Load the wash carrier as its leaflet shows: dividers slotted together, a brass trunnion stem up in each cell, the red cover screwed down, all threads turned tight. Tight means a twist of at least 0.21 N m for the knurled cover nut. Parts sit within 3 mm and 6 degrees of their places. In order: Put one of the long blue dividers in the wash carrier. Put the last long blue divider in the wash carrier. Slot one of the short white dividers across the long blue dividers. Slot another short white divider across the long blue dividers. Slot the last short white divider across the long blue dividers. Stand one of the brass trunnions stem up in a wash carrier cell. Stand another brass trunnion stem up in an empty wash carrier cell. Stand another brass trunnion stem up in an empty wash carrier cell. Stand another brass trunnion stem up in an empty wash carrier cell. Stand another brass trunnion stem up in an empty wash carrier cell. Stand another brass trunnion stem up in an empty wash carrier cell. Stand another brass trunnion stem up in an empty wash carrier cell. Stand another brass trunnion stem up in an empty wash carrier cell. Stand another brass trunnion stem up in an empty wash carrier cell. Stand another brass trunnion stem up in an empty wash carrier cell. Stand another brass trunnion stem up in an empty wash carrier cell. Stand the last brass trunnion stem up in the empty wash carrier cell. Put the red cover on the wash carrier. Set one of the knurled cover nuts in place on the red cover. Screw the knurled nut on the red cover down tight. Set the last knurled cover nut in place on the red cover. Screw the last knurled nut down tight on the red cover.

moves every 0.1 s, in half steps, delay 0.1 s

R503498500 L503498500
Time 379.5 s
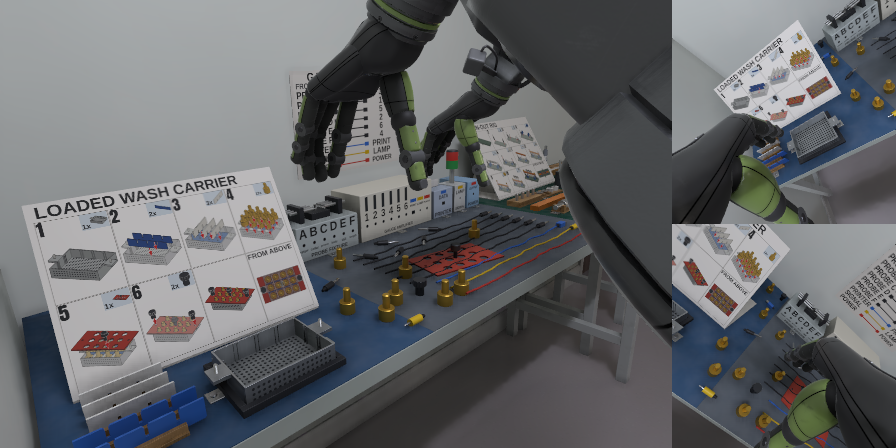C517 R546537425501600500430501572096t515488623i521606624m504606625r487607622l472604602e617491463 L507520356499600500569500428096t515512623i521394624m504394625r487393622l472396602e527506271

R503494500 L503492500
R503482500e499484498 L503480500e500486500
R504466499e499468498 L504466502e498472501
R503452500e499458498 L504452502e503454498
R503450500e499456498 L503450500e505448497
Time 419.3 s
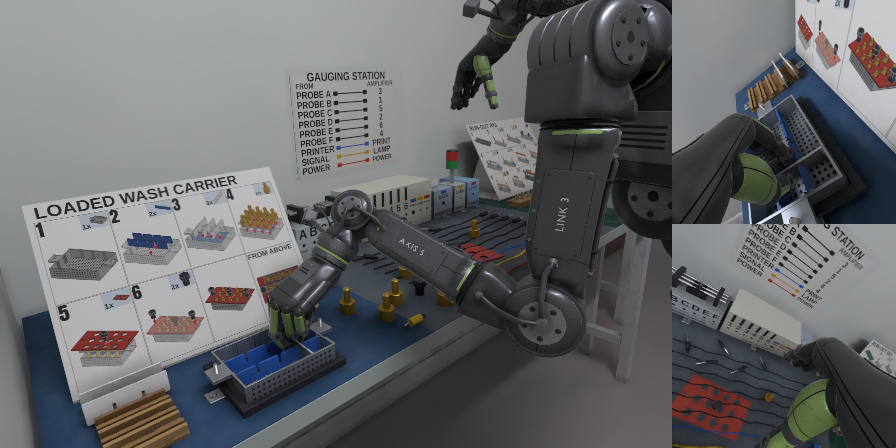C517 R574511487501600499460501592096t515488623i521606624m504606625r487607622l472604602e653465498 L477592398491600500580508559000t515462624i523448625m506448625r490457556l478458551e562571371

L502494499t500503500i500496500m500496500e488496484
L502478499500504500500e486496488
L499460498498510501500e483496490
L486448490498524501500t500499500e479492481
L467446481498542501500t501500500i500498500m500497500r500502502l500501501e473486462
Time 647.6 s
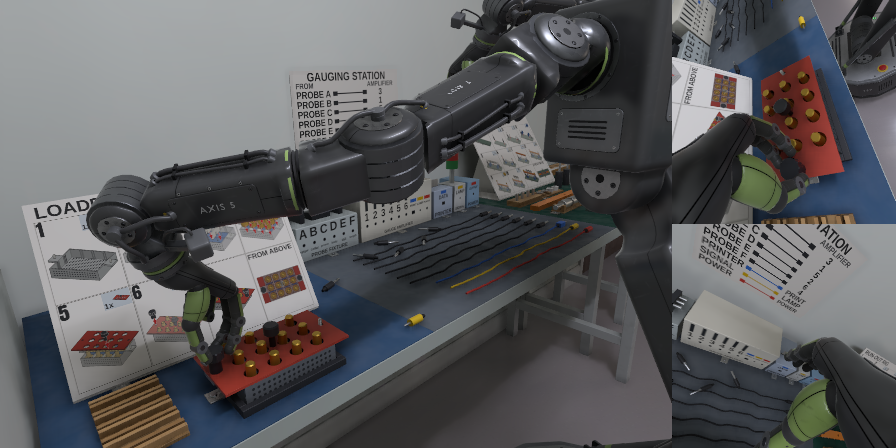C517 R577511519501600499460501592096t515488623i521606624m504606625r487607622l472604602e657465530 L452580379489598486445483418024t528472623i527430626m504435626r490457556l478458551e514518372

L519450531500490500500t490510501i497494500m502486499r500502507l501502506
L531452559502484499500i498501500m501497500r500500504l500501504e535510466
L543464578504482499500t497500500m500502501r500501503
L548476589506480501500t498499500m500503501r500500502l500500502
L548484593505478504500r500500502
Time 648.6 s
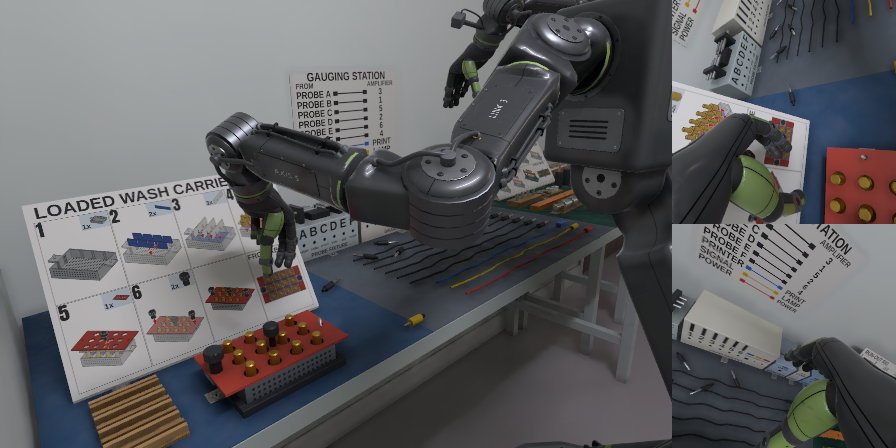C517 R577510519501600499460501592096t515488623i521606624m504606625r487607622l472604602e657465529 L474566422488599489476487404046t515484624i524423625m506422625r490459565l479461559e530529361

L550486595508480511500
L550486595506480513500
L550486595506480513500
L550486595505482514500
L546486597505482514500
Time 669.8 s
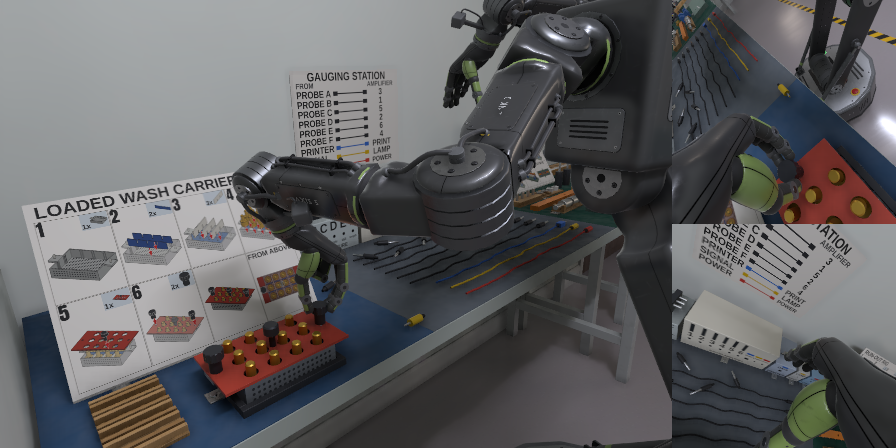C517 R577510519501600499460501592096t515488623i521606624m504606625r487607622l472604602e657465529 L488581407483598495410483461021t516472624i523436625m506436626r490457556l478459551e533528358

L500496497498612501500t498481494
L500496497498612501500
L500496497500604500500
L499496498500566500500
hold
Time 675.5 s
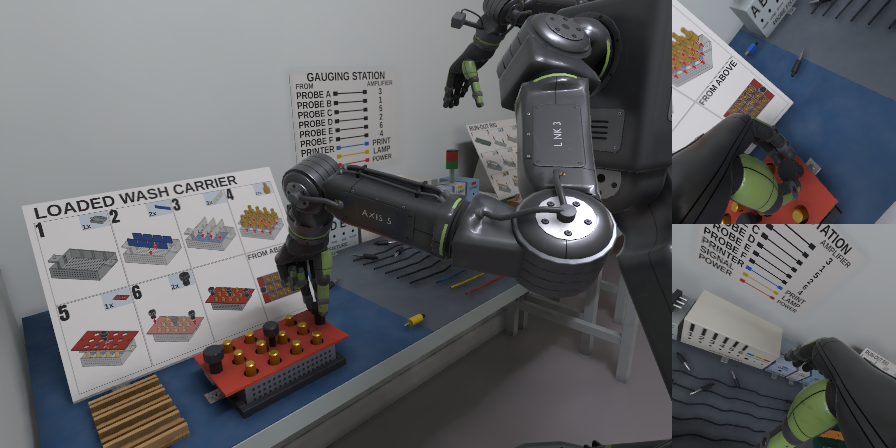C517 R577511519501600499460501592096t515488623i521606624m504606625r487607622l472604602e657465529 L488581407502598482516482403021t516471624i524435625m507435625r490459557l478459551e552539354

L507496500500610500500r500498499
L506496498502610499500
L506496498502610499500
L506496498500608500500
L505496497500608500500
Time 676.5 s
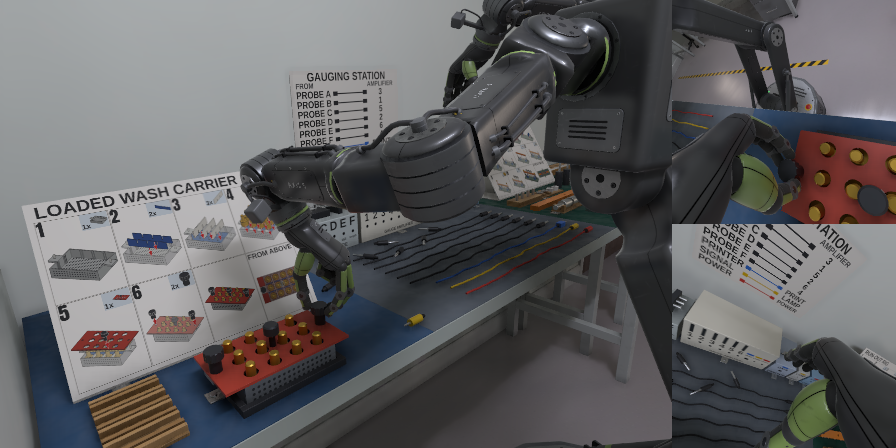C517 R577511519501600499460501592096t515488623i521606624m504606625r487607622l472604602e657465530 L488581407483598508407482533021t516471624i524435625m506435625r490457556l478458551e524519361

L502496496500564500500
L503496498500522500500
hold
hold
Lt501490498i499505499m500504499
L502496499500496500500t500499500i500499500m500500501
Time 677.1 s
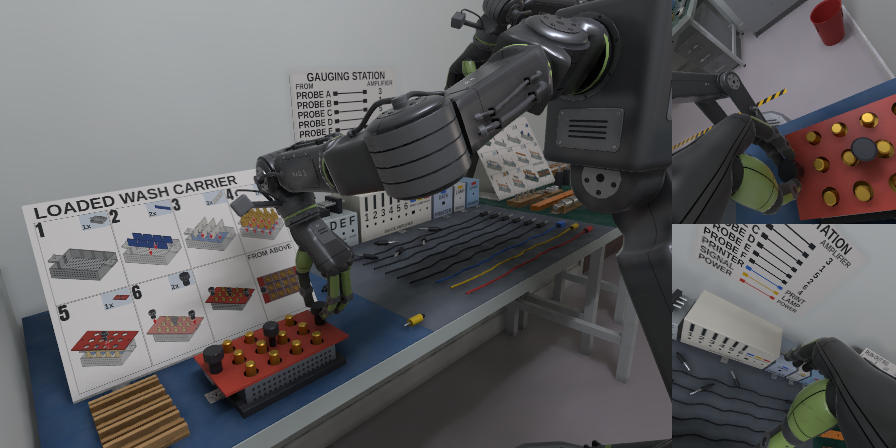C517 R577511519501600499460501592096t515488623i521606624m504606625r487607622l472604602e657465529 L488581407487598512421482559021t516472624i524435625m506435625r490457556l478458551e522515361

L502496499501494502500t500502500i500498500m500498500
L502496499501492502500t500504500i500496500m500496500
L504498499500480500500t500506499i500494500m500494499r500501502l500501501
L504498499500462500500r500503503l500501503
L504498502500432500500t500503500m500497500r500502506
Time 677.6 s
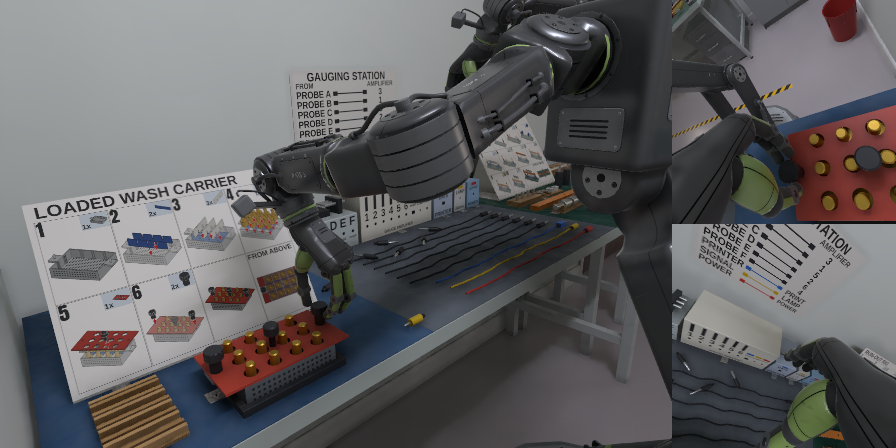C517 R577510519501600499460501592096t515488623i521606624m504606625r487607622l472604602e657465529 L489581407485598509412482544034t515478624i524429625m506429625r490459557l478459552e523517361

L502498503500406500500r500501504l501502506
L502498503500396500500t500499500r500500503l500500503e532534487
L503498500498394501500r500500502l500500503
L503498500498394501500r500500502l500500502
L501498502501394502500r500500502
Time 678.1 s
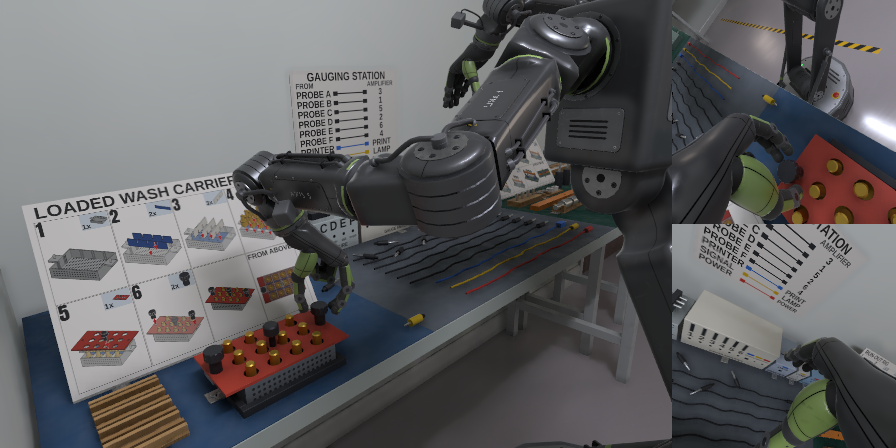C517 R577511519501600499460501592096t515488623i521606624m504606625r487607622l472604602e657465529 L488581407483598494409482463035t516478624i524428625m507428625r490460562l478460557e529525359

L501498502501394502500r500500502
L501496502500394500500r500500502l501500501
L500496500500394500500r500500502e560530485
L500498500500394500500
L500498500500394500500
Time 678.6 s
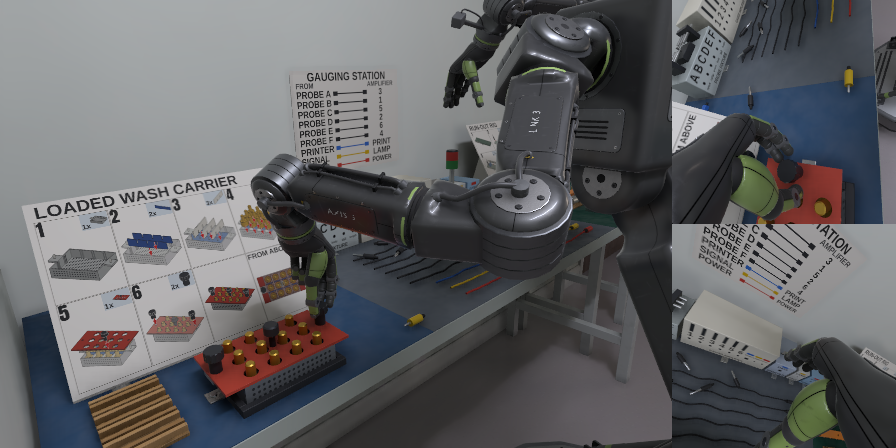C517 R577511519501600499460501592096t515488623i521606624m504606625r487607622l472604602e657465529 L488581407498598483493483402035t516478624i524428625m507428625r490460566l479461559e549537354

L500498500500394500500
L500498500498394501500
L500498500498394501500e547542521
L500498500500394500500
L500498497500394500500
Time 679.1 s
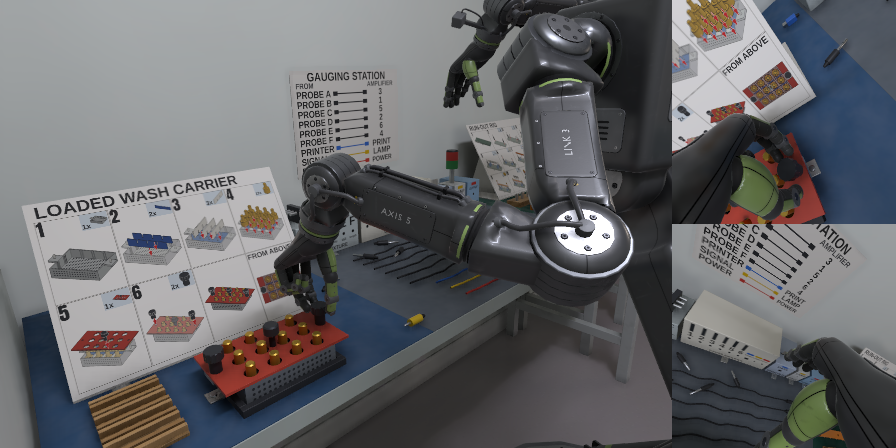C517 R577510519501600499460501592096t515488623i521606624m504606625r487607622l472604602e657465529 L488581407513598488573482434035t516478624i524428625m507428625r490460566l479461559e561545356

L500498497500394500500
L502498499500394500500
L502498499499392498500
L502498499497400500500
L503498498497440500500
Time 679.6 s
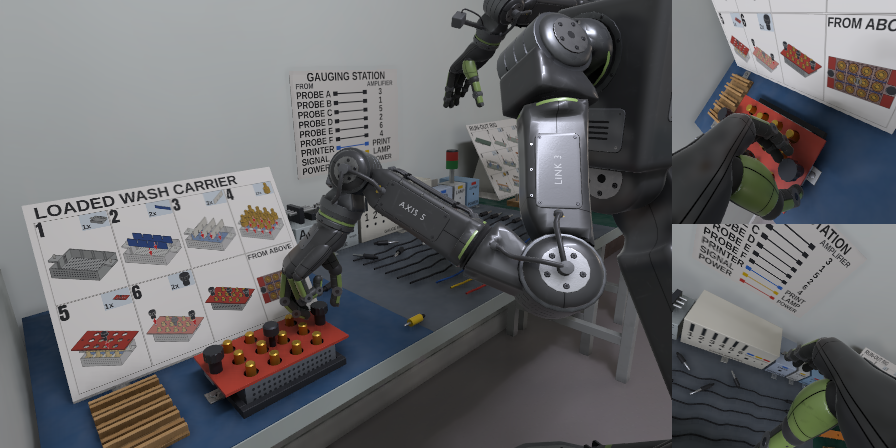C517 R577510519501600499460501592096t515488623i521606624m504606625r487607622l472604602e657465529 L488581406517598505595482527035t516478624i524428625m507428625r490460566l479461559e564558370

L504498499499480498500
hold
hold
L500498500t499496500i499505500m500505500
L498498501498502501500
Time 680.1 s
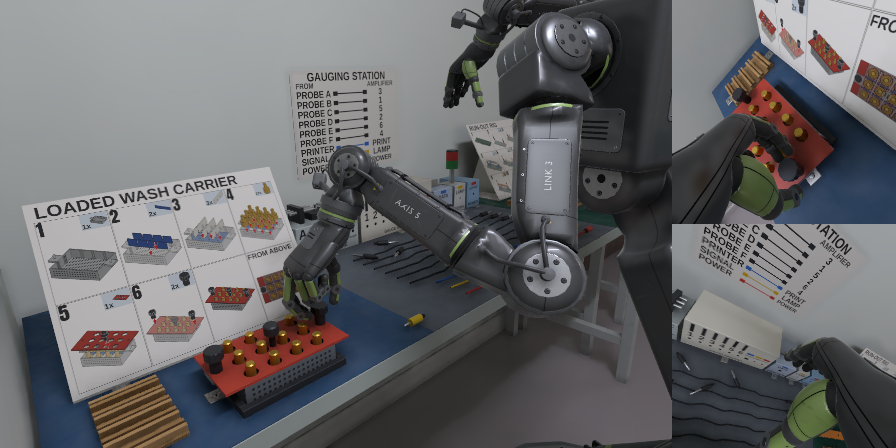C517 R577510519501600499460501592096t515488623i521606624m504606625r487607622l472604602e657465529 L488581406516598508588482543033t515477624i524429625m507429625r490460566l479461559e562561376

Li500505500m500505500
L502496499500502500500t500497500i500505500m500505500
Lt500497500i500505500m500505500
L502498499500502500500t500502500i500505500m499500500
L503498500500504500500t500497500i500502500m500502499
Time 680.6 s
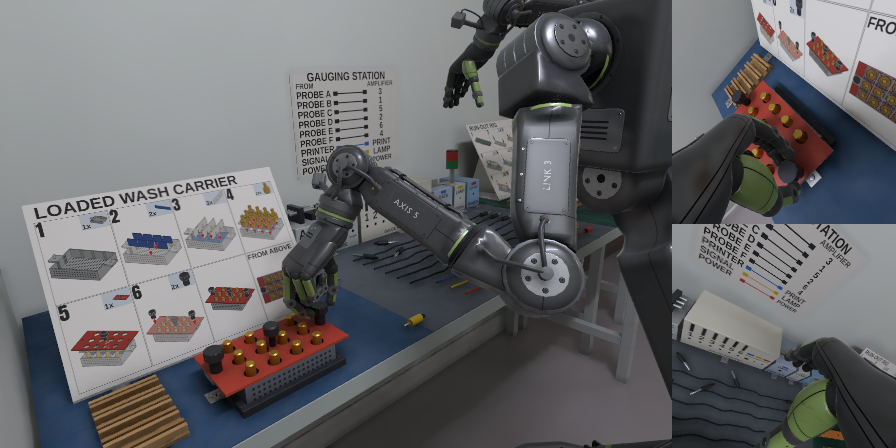C517 R577510519501600499460501592096t515488623i521606624m504606625r487607622l472604602e657465529 L488581407516598507589482542025t515475624i524436626m506435626r490460566l479461559e561561375

L504498499500506500500t501489497i499504498m500505497r500500498l500500498
L504498499500514500500t502482496i498508497m500509497r500500497
L503498500500530500500t501487497i499507498m500507498l501500497
L503498500501564502500i499508498m499507498r500500497
L503498500503592500500t500487497r500500497l501500498
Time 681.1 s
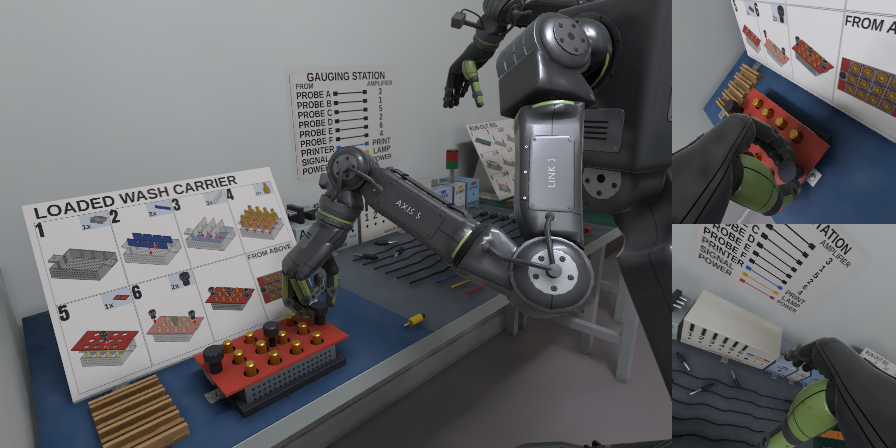C517 R577511519501600499460501592096t515488623i521606624m504606625r487607622l472604602e657465529 L488581407517598502597483515022t516472624i524436625m506435625r490460563l479460556e564558370

L504498502502604499500t500486496i499509497m500508497l500500498
L504498502500606500500t500484495m500509497r500500497l500500498
L503498500501606502500t500482495i498511497l500500498
L504496499503606500500i498510497m500510496r500499497l500499498e470452465
L504496499502606499500l500499498
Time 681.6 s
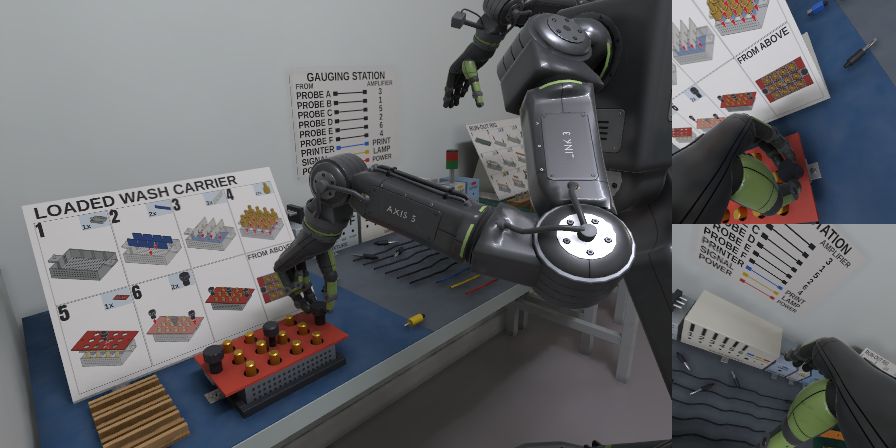C517 R577510519501600499460501592096t515488623i521606624m504606625r487607622l472604602e657465529 L488581407511599487566483427021t516472624i524436625m506436625r491460559l479460553e560544355

L504498499500608500500l500499498
L504498499500608500500r499499499
L504496499500608500500
L503496498500608500500
L503498498500608500500r500499499l500499499
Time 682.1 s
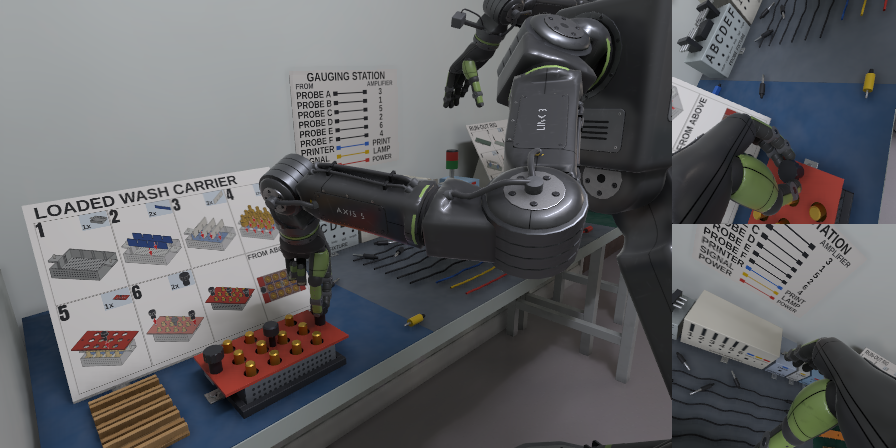C517 R577510519501600499460501592096t515488623i521606624m504606625r487607622l472604602e657465529 L488581407494598484472483406021t516472624i524436625m506436625r490459557l479459552e544532353

L505496497500608500500
L502496496500608500500
L502496496499608498500
L502496496499608498500
L501496494500608500500
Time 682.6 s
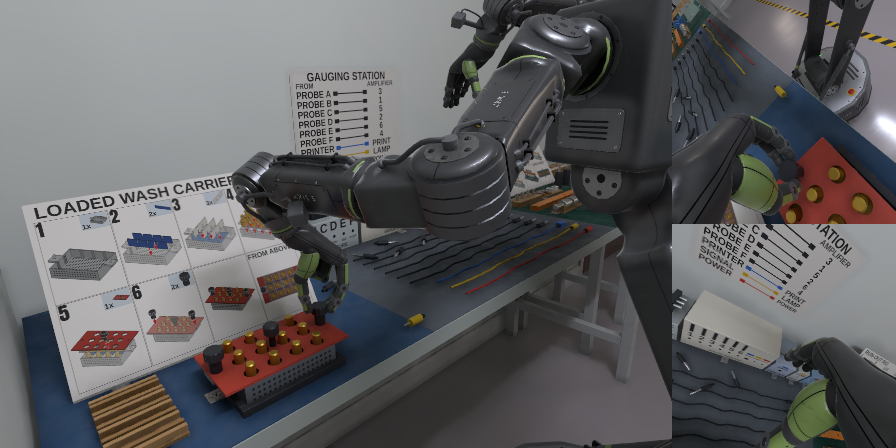C517 R577510519501600499460501592096t515488623i521606624m504606625r487607622l472604602e657465529 L488581407483599497405483474021t516472624i524436625m506436625r490458556l478458551e529523358

L499496496498608501500
L499496496498608501500
L499496496500602500500e472464512
L499496498500562500500
L500496500498522501500
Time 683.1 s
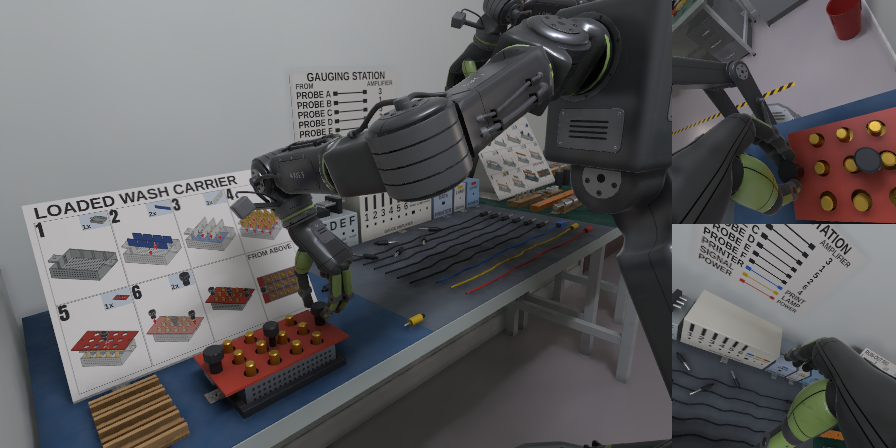C517 R577510519501600499460501592096t515488623i521606624m504606625r487607622l472604602e657465529 L488581407487598512419482556021t515472624i524436625m506436625r490458556l478458551e521515361

Lt499482494r500499500
hold
Lt499487496i499507498m499507497
Lt500496499i500503499m500503499
L502496499500498500500t501501500i500499500m500499500r500501500
L502496499500496500500t501503500i500497500m501497500
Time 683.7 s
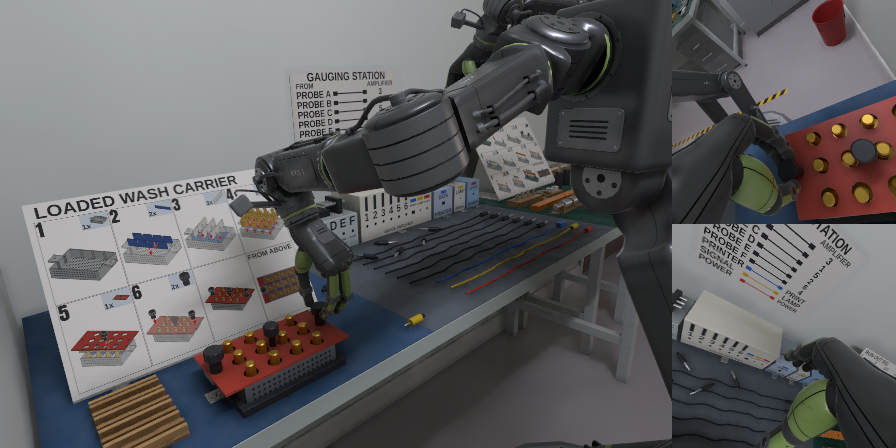C517 R577510519501600499460501592096t515488623i521606624m504606625r487607622l472604602e657465529 L488581407487598511420483558022t514472624i524435625m506435625r490457556l478458551e521515362

L502496499501494502500t501505500i500495500m500496500
L504498499501482502500t500506500i499493500m500494500r500501502l500502504
L506500501500462500500t500504500r500501506l500501503
L504498499500434500500i500498500m500498500r500501505l501502506
L503498500500410500500l501501503e522524489
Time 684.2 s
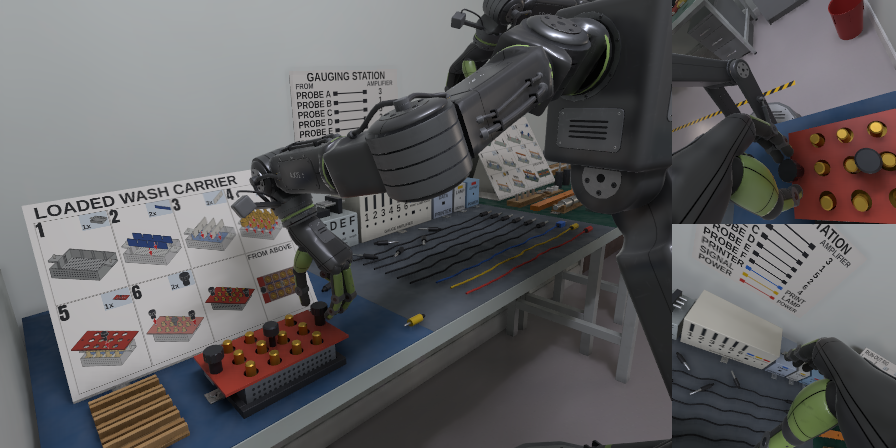C517 R577511519501600499460501592096t515488623i521606624m504606625r487607622l472604602e657465529 L488581407484598508409482538036t515478624i523427626m506428626r490459560l478460554e523518361

L504498502500400500500r500500502l500500502
L504498502500398500500r500500502l500500502
L503498500500396500500
L501498502500396500500r500500502
L501496502500398500500r500500502l500500502
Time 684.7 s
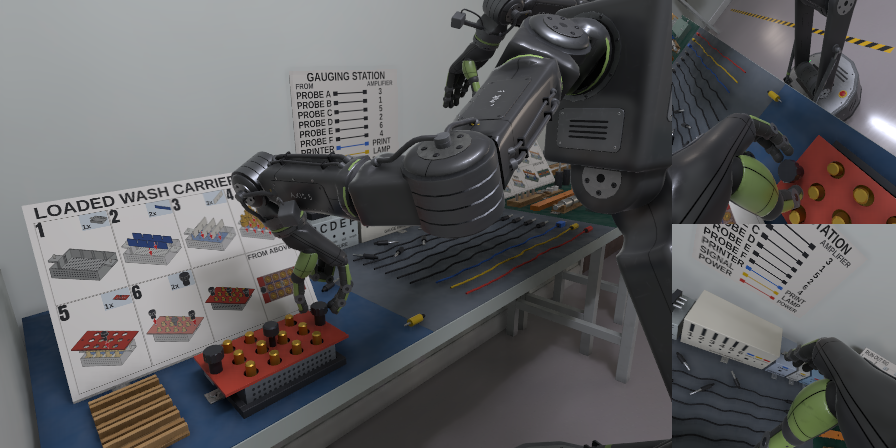C517 R577510519501600499460501592096t515488623i521606624m504606625r487607622l472604602e657465529 L488581407485599492417483447036t515479624i524428626m506428626r490459563l478461558e534528357

L501496502500396500500
L500498500500396500500r500500502e561528482
L500498500498398501500
L500498500498398501500
L500498500500398500500
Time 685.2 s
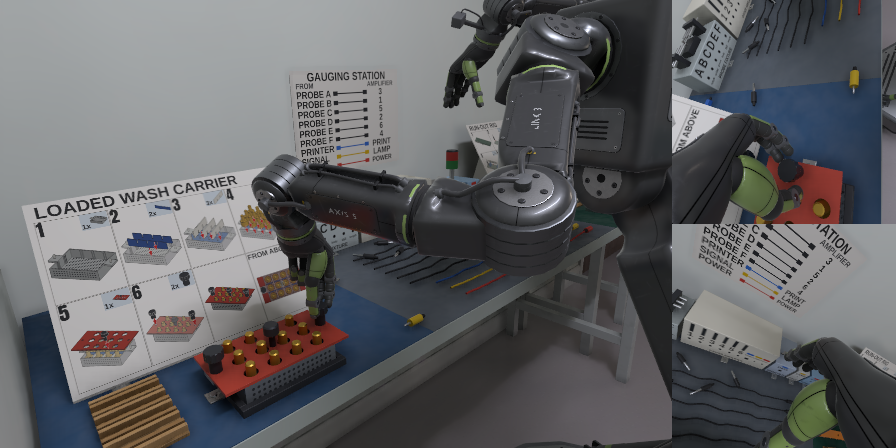C517 R577510519501600499460501592096t515488623i521606624m504606625r487607622l472604602e657465529 L488581407499598483498483402036t515479624i524428626m506428626r490460566l478460559e551536353

L500498500500398500500
L500498500500396500500e552540515
L502498499501396502500
L500498497500396500500
L500498497500398500500
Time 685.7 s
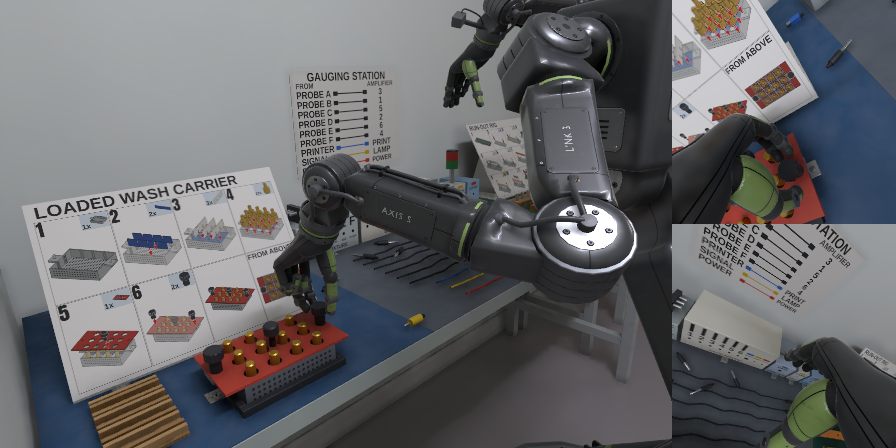C517 R577510519501600499460501592096t515488623i521606624m504606625r487607622l472604602e657465529 L488581406513599489575483436036t515479624i524428626m506428626r490460566l478460559e562544356

L500498500498398501500
L502498499497396500500
L502498499499404498500
L502498499499440498500
hold
